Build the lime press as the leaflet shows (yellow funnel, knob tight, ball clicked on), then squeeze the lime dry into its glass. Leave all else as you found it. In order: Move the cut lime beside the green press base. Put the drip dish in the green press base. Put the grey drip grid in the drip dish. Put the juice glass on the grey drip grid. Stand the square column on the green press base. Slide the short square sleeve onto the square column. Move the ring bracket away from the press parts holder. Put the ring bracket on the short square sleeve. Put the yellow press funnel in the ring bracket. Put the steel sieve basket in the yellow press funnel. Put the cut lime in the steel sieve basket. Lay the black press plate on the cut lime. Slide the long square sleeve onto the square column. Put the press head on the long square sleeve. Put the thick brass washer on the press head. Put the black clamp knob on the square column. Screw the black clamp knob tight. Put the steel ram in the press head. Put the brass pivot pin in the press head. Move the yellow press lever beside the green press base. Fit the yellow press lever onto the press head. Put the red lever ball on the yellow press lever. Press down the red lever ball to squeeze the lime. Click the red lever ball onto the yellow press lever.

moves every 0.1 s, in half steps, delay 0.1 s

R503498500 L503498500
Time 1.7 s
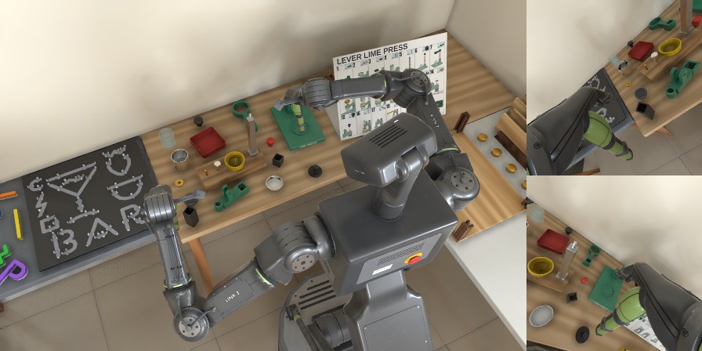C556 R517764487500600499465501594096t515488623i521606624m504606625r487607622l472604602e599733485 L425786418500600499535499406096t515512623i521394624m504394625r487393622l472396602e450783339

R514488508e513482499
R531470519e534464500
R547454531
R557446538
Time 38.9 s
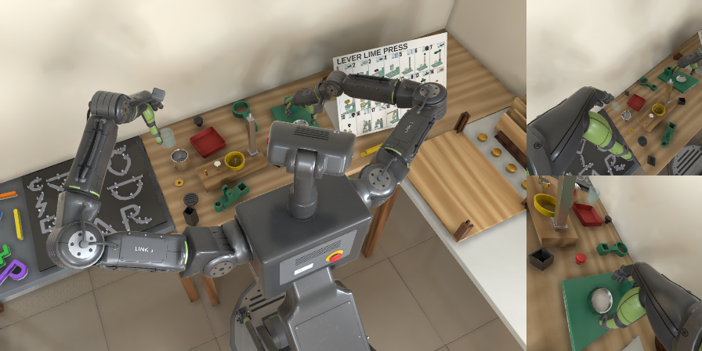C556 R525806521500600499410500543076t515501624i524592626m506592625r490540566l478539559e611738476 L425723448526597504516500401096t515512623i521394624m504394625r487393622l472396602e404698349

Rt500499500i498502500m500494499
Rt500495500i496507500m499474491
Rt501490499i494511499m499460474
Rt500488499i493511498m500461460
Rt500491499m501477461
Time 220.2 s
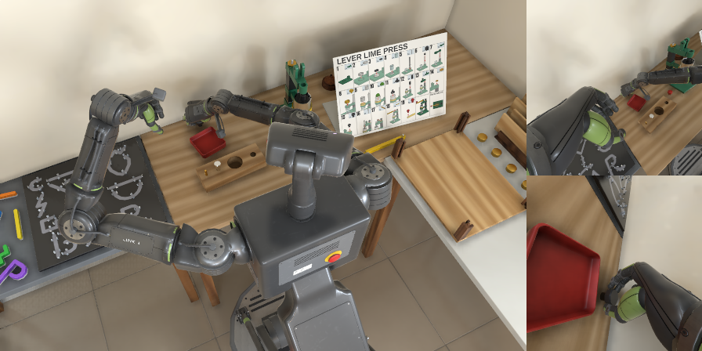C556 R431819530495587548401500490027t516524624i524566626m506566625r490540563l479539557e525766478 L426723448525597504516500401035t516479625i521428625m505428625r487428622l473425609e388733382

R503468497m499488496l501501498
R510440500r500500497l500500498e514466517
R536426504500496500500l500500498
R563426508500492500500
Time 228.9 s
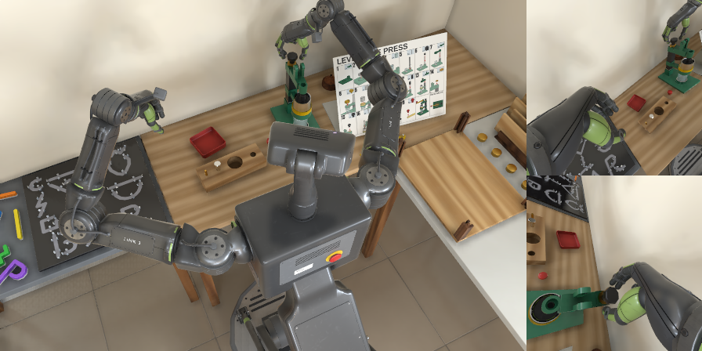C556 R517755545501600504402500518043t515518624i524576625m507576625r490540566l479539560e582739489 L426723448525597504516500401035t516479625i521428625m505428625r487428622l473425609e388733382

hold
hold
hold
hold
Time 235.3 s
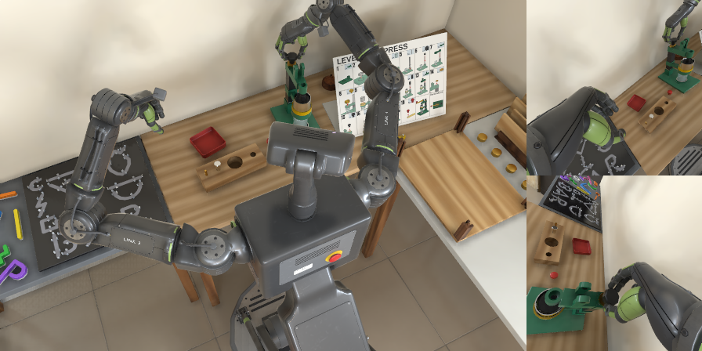C556 R516755545500600500400500506029t515523625i524567625m506568625r490541566l478539559e580731488 L426723448525597504516500401035t516479625i521428625m505428625r487428622l473425609e388733381

R502498500500580500500t504529490i498485496m499486495r500500497l501501498e563488479
R501498498500594502500t503523493i498488497m499489496r500500497l501500498
R501498498499596502500t503520494i498489497m500491497l500500498
R500498498499598502500t504524493i498487497m500489497r500500497l500500498
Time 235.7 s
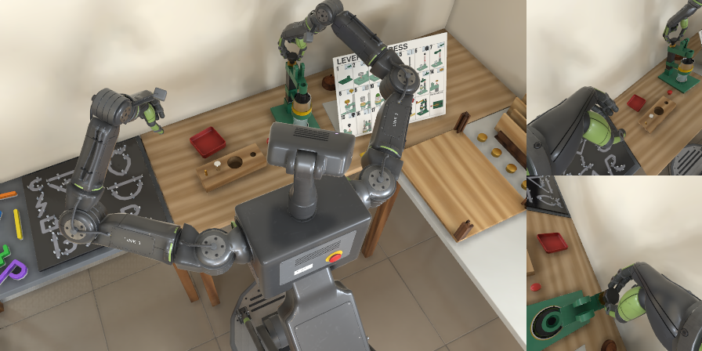C556 R516755545500600500416500554027t514525624i524567625m506567625r490541562l479540556e591729485 L426723448525597504516500401035t516479625i521428625m505428625r487428622l473425609e388733382

R500498498498600500500t505526492i498485496m500488496l500500498
R498498499498604500500t505528490m500487495r500501497l500501498
R498498499498608500500l500501498e440462506
R500498498498612500500r499501498
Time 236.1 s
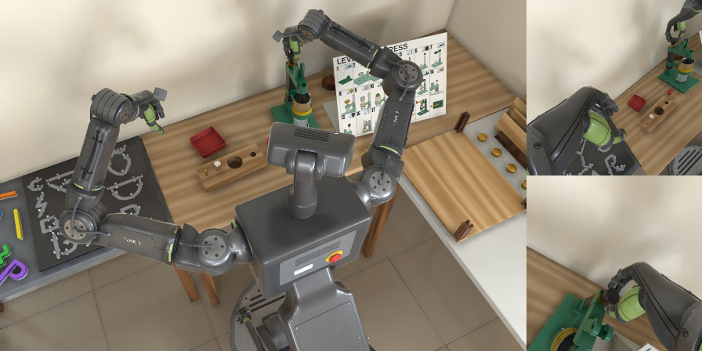C556 R516755545499600500475500597027t514525624i524567625m506567625r490541559l479540553e589723484 L426723448525597504516500401035t516479625i521428625m505428625r487428622l473425609e388733382

R500498498498612500500
R500498498498612500500e388480506
R500500498496614501500r500501499l500501499e376484498
R499500496496600501500e381486491
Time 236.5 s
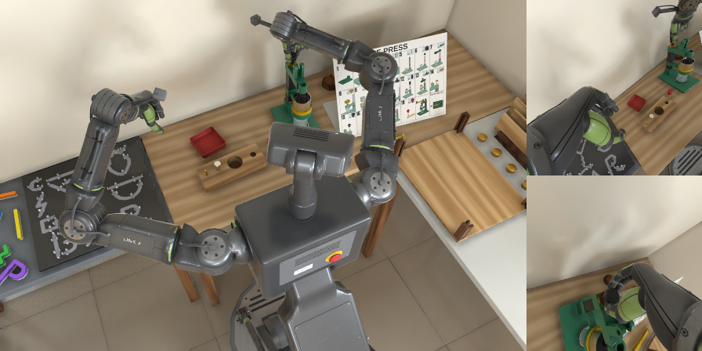C556 R516755545499600501556500583027t514525624i524567625m506567625r490542557l478541552e570717485 L426723448525597504516500401035t516479625i521428625m505428625r487428622l473425609e388733382

R499498494498556500500
R499498496498518500500
hold
hold
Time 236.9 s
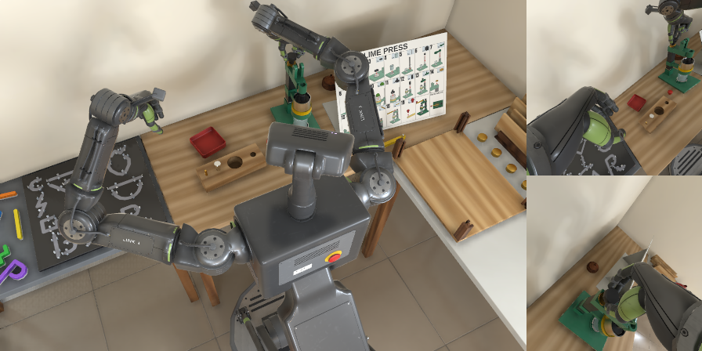C556 R516755545500600501587500549026t514525624i524567625m506567625r490542556l478542551e555715484 L426723448525597504516500401035t516479625i521428625m505428625r487428622l473425609e388733382

R501498498498498500500t504519495i498490497m500492497
R500498498498496500500t501504499i500498499m500498499
R501498498499496502500t500499500i500502500m500501500
R501498498500488502500t500497500i500503500m500503500
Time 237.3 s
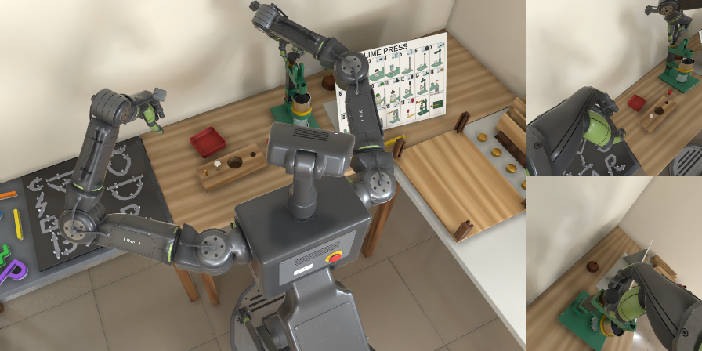C556 R516755545500600500586500550028t514525624i524567625m506568625r490542556l478542551e554715484 L426723448525597504516500401035t516479625i521428625m505428625r487428622l473425609e388733382

R502496500500456500500t500494500i500506500m500506500r500500501l500500501
R502494500500422500500t501492500i499508500m500509500r500500503l500498504e582486497
R503494497502408500500t501495500i499506500r500499503l500499503
R505494495502404500500t501498500i499502500m500502500r500498507l501498505
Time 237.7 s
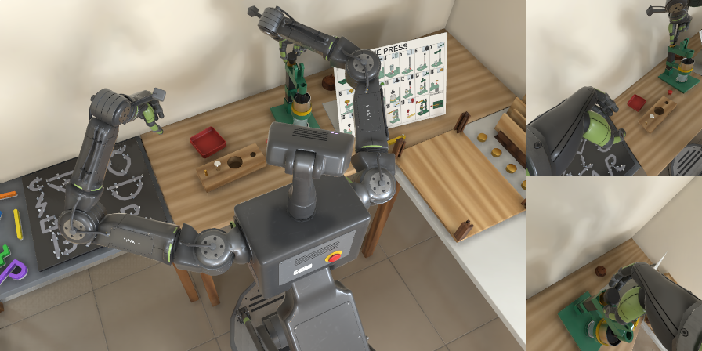C556 R516755545500600500566500575040t514519624i524574625m506574625r490542557l478541552e565714484 L426723448526597504516500401035t516479625i521428625m505428625r487428622l473425609e388733382

R503494497500404502500l500500503
R502496500500404502500t500501500r500500504l500500503e581524493
R502498500502404500500r500500502l500500502
R501498498502404500500r500500502
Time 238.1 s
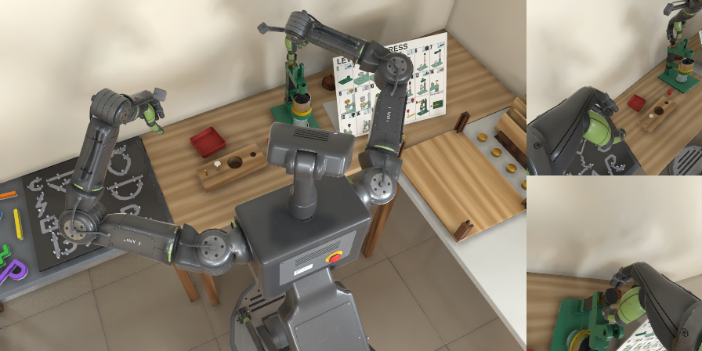C556 R516754545499600500498500600044t515517624i523576625m506576625r490540564l478540557e584717483 L426723448525597504516500401035t516479625i521428625m505428625r487428622l473425609e388733382

R503500497500404500500
R504500499500404500500l501500501
R502502500502404500500e493530512
R502504500502404500500
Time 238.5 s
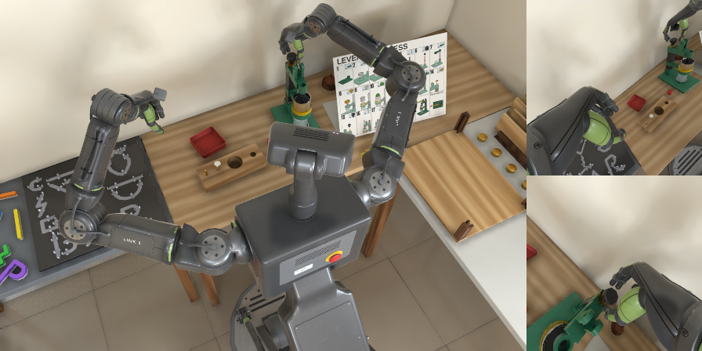C556 R516754545500600500431500573043t515518624i523576625m506576625r490540566l478540558e592725483 L426723448525597504516500401035t516479625i521428625m505428625r487428622l473425609e388733382

R501502498502402500500l500499501
R500502498502408500500
R499502496500442502500
hold
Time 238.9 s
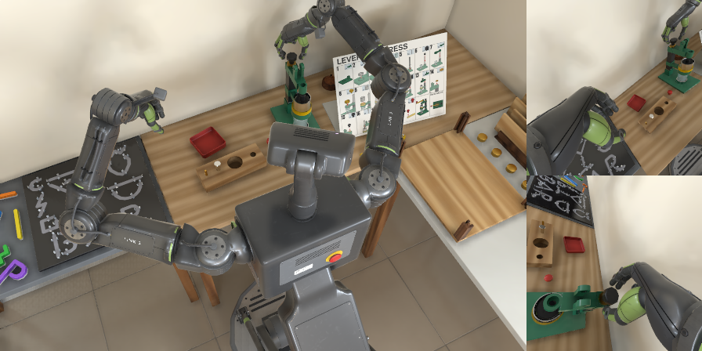C556 R516755545499600500400499510043t515518624i523576625m506576625r490540566l479539560e582730487 L426723448525597504516500401035t516479625i521428625m505428625r487428622l473425609e388733382

R503498497502498500500
hold
Rt500505500i500495500m501496500
R500498500500502498500
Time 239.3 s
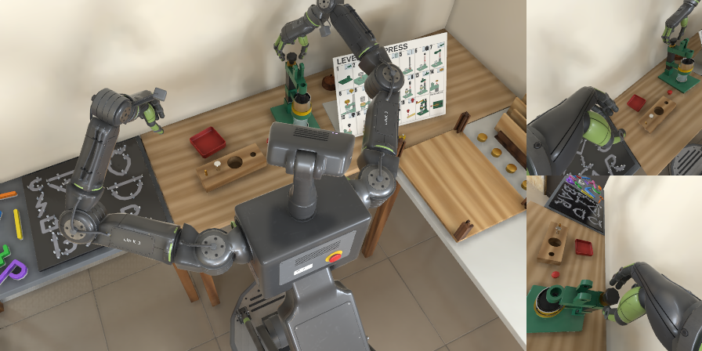C556 R516755544499600500400499501043t515518624i523576625m506576625r490540566l478539560e580730488 L426723448525597504516500401035t516479625i521428625m505428625r487428622l473425609e388733382

R500498500500504498500i500495500m500496500
R501498498500504500500t500504500i500495500m500496500
Rt500504500i500495500m500496500
R501498498500502500500i500495500m500496500
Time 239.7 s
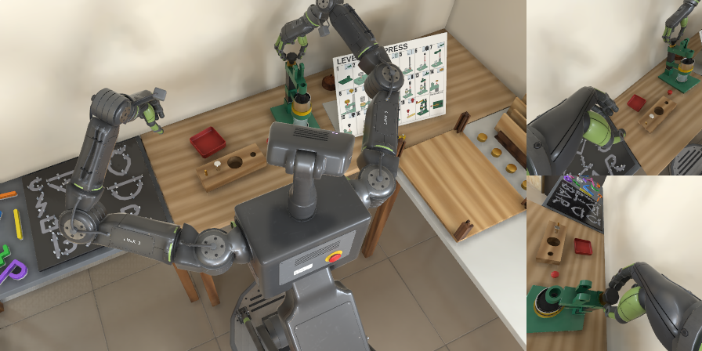C556 R516755545500600500400500503033t515523624i523570625m506571625r490540566l478539560e580730488 L426723448525597504516500401035t516479625i521428625m505428625r487428622l473425609e388733382

R501498498500504500500t500499500i500500499m500496500
R501498498500506500500t501505499i500496499m500498500
R501498498500514500500t502517496i499492498m500494498r500500498l500501498e514494497
R502498500500546500500t503526492i498487497m499490496r500500497l501500497
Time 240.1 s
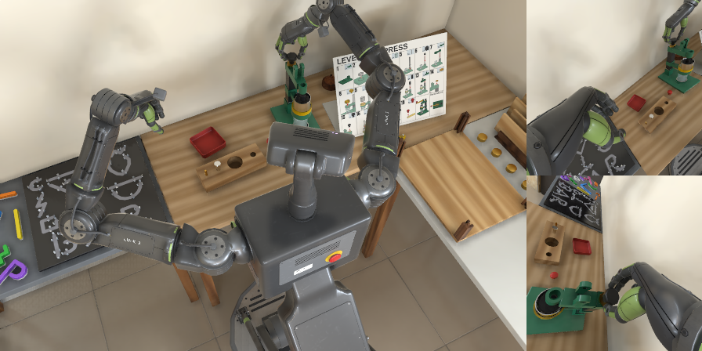C556 R516755545499600500400499506030t514523624i524568625m507568625r490540566l478539560e581730488 L426723448525597504516500401035t516479625i521428625m505428625r487428622l473425609e388733382

R502498500500580500500t502521495i499490498m499492497l501501497
R501496498500594502500t502521494m499492497r500500497l501501497e554478477
R500496498499594502500t503523494i499489497m500491497r500500497
R500498498499594502500t503526492i498487496m500489496l500500498
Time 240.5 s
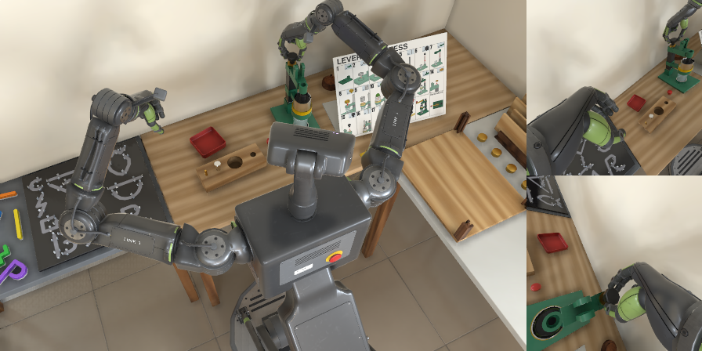C556 R516755545500600500416500554027t514525624i524567625m506568625r490540563l479540556e591727484 L426723448525597504516500401035t516479625i521428625m505428625r487428622l473425609e388733382

R498498499499596502500r500500497l500500498
R498498499498598500500t504525492l500500498e463458499
R500498498498604500500t505528490i498486496m499487495r500501497l500501498
R500498498498610500500l500501498
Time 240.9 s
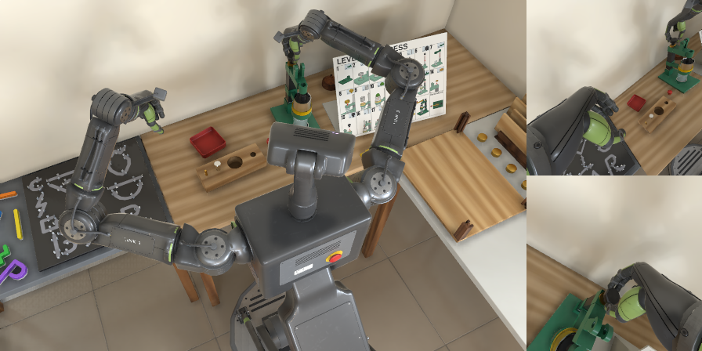C556 R516755545499600500472500596026t514526624i524566625m506568625r490540559l479540554e590720482 L426723448525597504516500401035t516479625i521428625m505428625r487428622l473425609e388733382

R500498500498612500500r500501498e401468507
R500498500498614500500l500501498
R500498498496612501500
R499498496496604501500r499501499
